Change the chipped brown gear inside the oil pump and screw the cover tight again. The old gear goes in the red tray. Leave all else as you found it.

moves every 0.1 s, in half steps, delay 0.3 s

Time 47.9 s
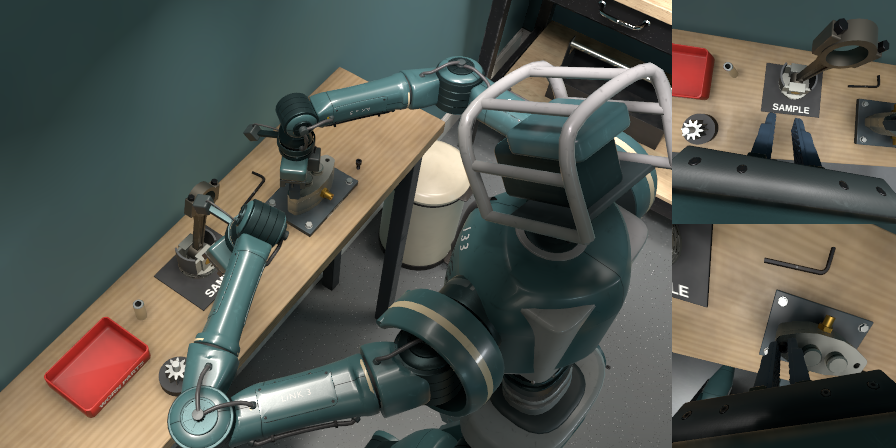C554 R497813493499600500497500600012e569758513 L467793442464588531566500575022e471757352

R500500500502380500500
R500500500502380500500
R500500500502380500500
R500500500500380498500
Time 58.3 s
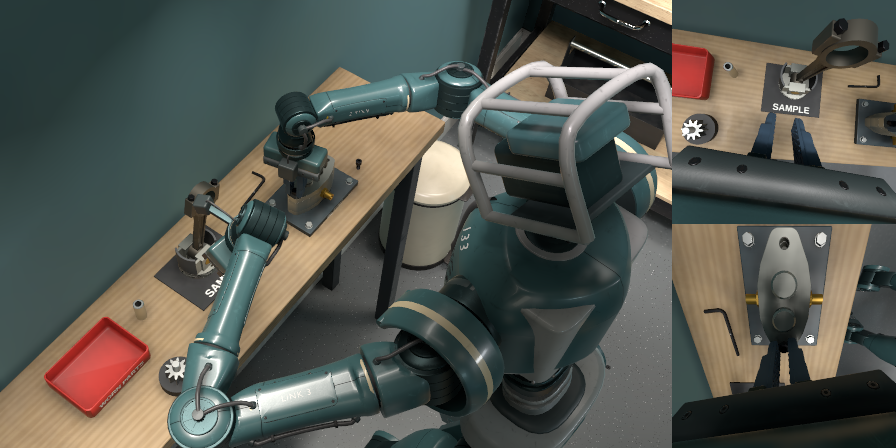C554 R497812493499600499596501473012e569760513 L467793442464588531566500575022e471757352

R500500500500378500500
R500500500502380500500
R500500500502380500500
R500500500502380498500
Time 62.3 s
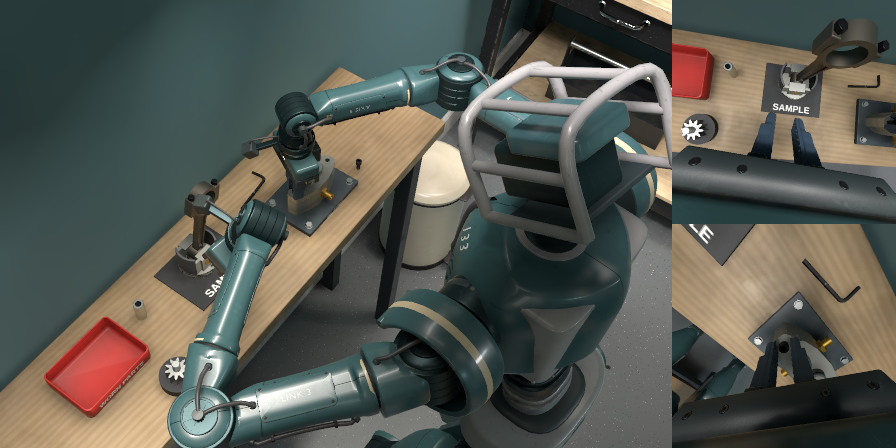C554 R497812493499600500467499594018e569756514 L467793442464588531566500575022e471757352

R500500500500620500500
R500500500500620500500
R500500500500620500500
R500500500500620500500
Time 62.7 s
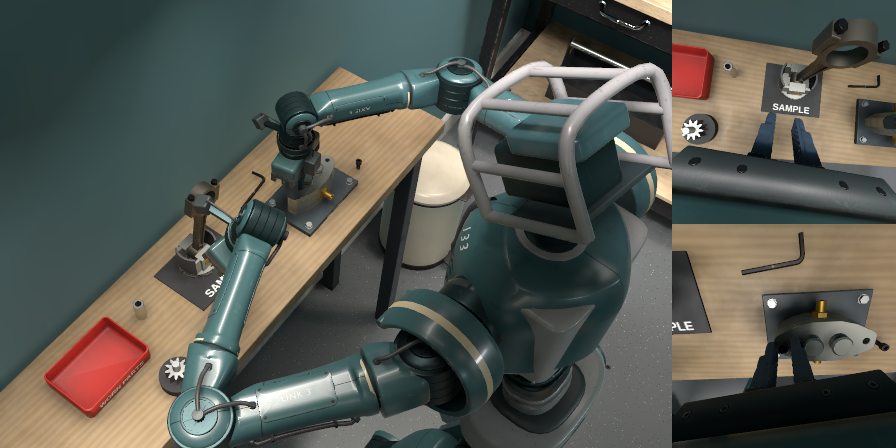C554 R497812493499600500552501586018e569758513 L467793442464588531566500575022e471757352

R500500500498620500500
R500500500498620502500
R500500500500620500500
R500500500500620500500
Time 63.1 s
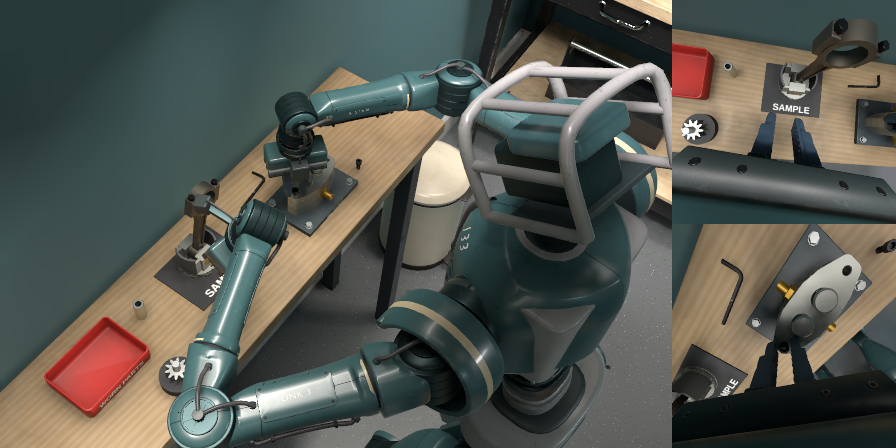C554 R497812493499600500599501514018e569759513 L467793442464588531566500575022e471757352

R500500498500604500482
R500500500500522500500
R500500500500436500500
R500500500500390500500
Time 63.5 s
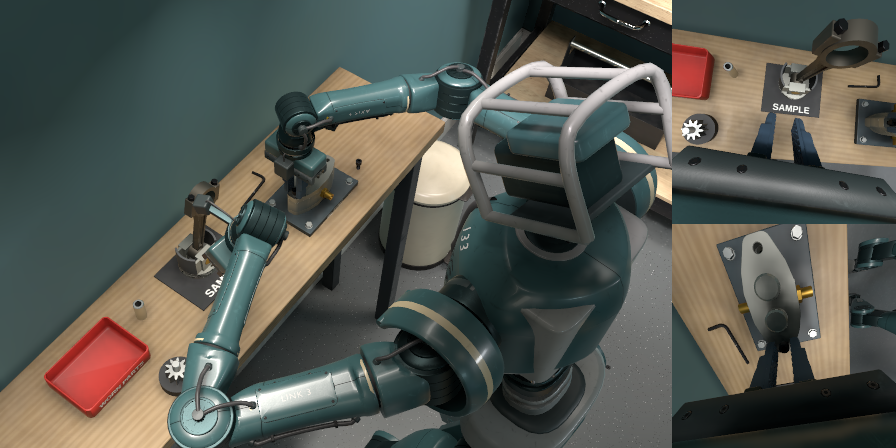C554 R496812493499600500575501434018e569761513 L467793442465588531566500575022e471757352

R500500500500380500500
R500500500502380500500
R500500500502380500500
R500500500502380500500
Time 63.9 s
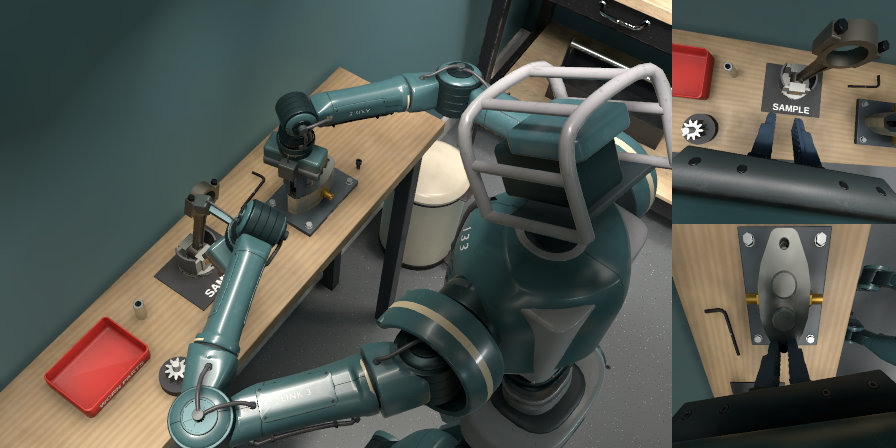C554 R496812493499600499596501473012e569760513 L467793442464588531566500575022e471757352

R500500500502378500500
R500500500502380500500
R500500500500380498500
R500500500500380498500
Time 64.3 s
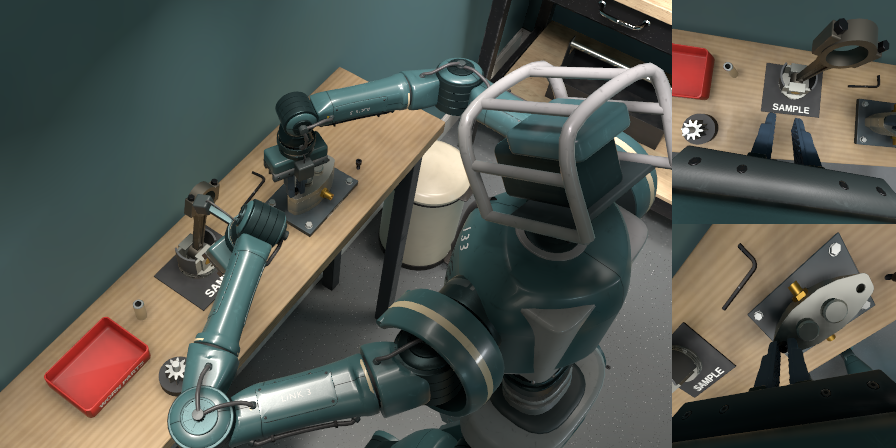C554 R497812493498600500582501557012e569759513 L467793442464588531566500575022e471757352

R500500500502380500500
R500500500502380500500
R500500500502378500500
R500500500500380500500
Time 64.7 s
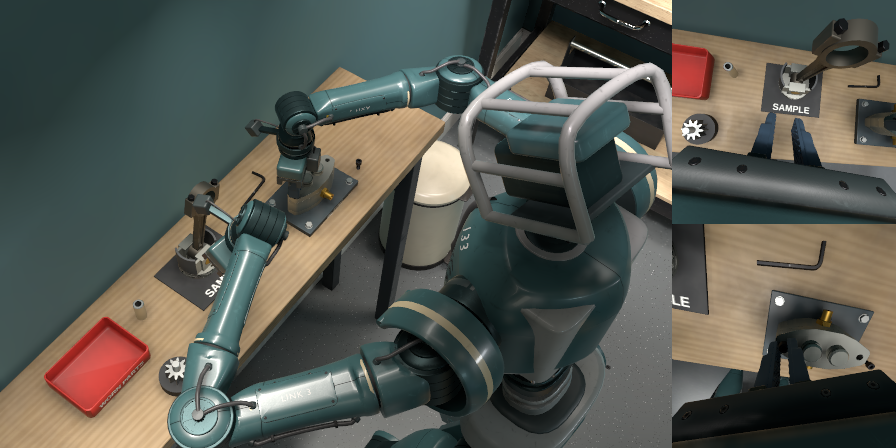C554 R497812493499600499508501600012e569757513 L467793442464588531566500575022e471757352

R500500500500380500500
R500500500502380500500
R500500500502378500500
R500500500502378500500
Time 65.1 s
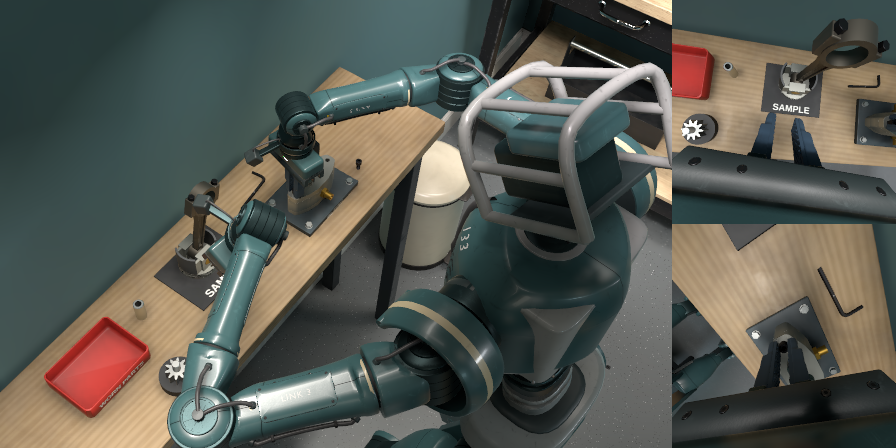C554 R497812493499600500429499570012e569756514 L467793442464588531566500575022e471757352

R500500500500380498500
R500500500500380498500
R500500500502380500500
R500500500502380500500
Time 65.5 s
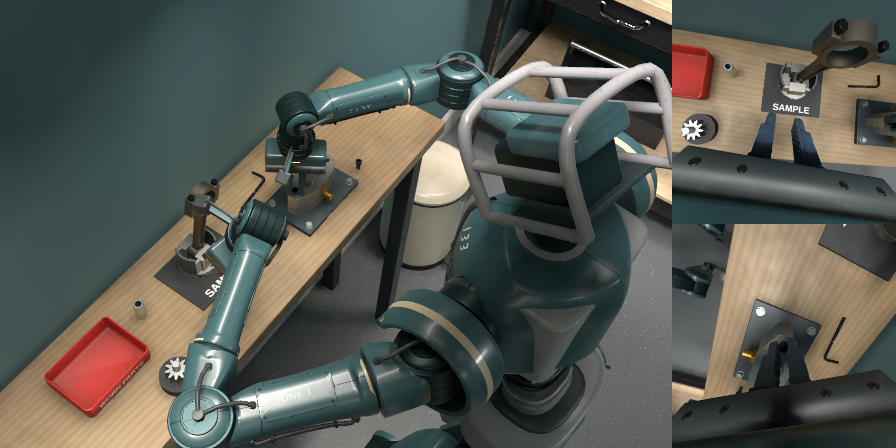C554 R497812493498600500401498489012e569755514 L467793442464588531566500575022e471757352

R500500500500382500500
R500500500500380498500
R500498500502386500500
R500498500502428500500
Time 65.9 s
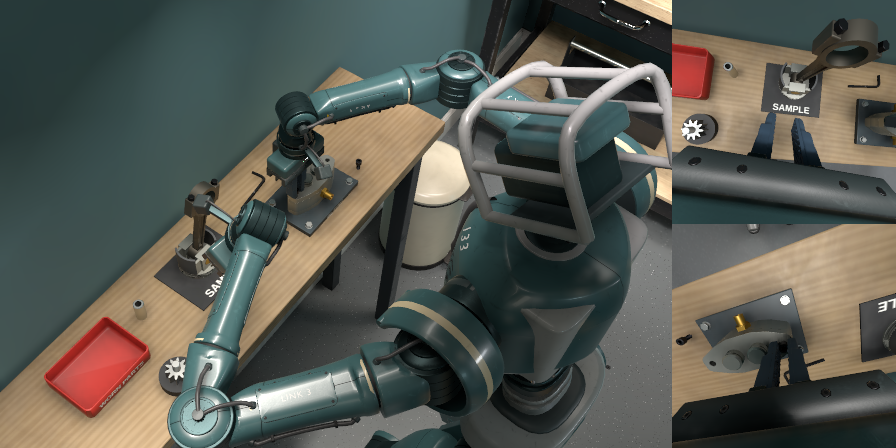C554 R497812493499600500445499417012e569754514 L467793442464588531566500575022e471757352

hold
hold
R500500500500500500500
hold
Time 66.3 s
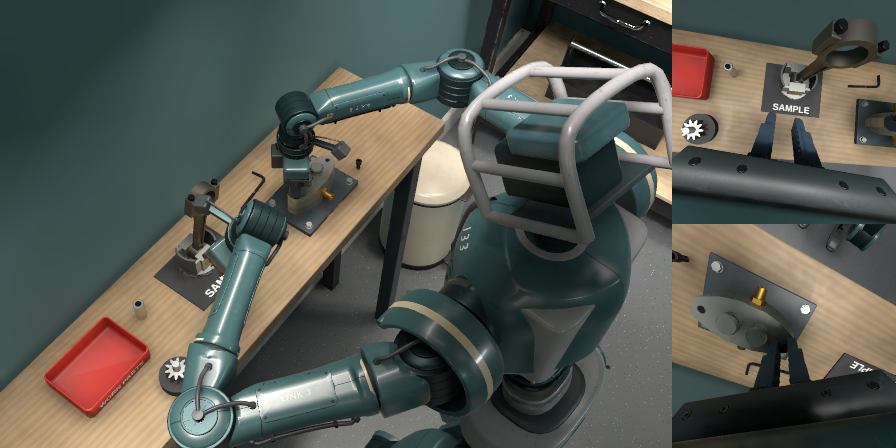C554 R497812493499600500506500400012e569754514 L467793442464588531566500575022e471757352

R500498500
R500494500
R500492500
R500490500500502500500
R500480500500514500500
R503468504500530500500
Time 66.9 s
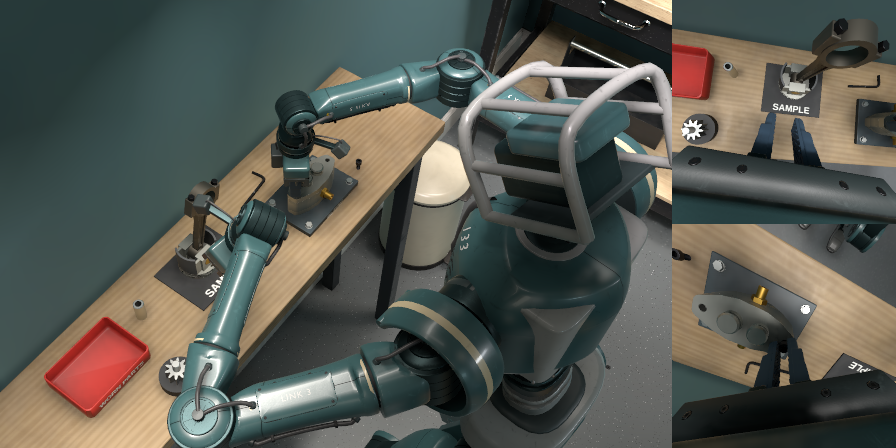C554 R497811493499600500507500400012e569753514 L467793442464588531566500575022e471757352

R511466518498558500500
R522472537498584500500
R534484559498598500500
R542496572498598500500
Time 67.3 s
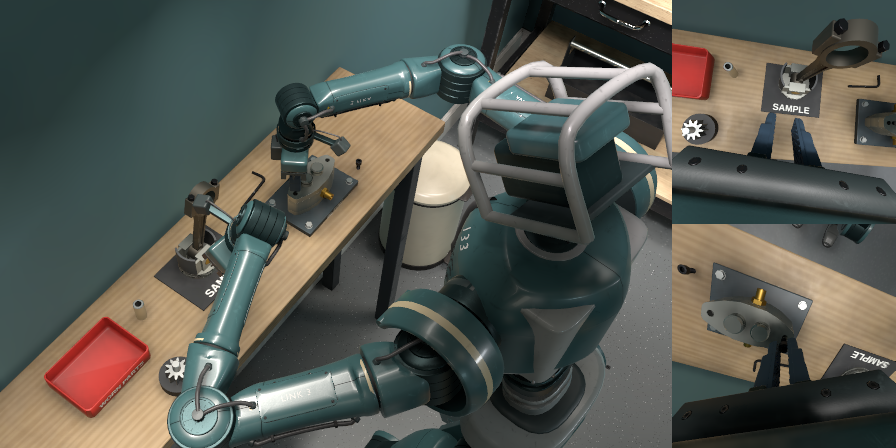C554 R497806493499600500491500400012e569751514 L467793442465588531566500575022e471757352

R548502581500600500500
R548502581500598498500
R548502581500600498500
R545504576500598500500
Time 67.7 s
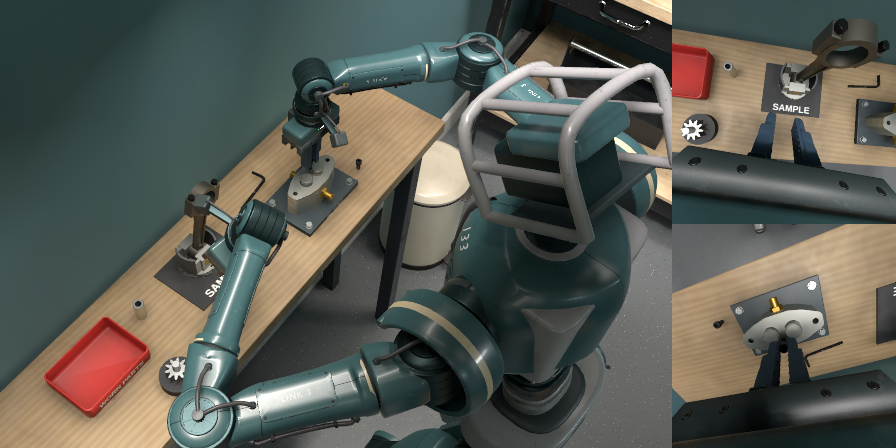C554 R505803506498600499429498430012e577750521 L467793442465588531566500575022e471757352

R541512568500598500500
R534524557500598500500
R523540539500600500500
R513556520500600500500
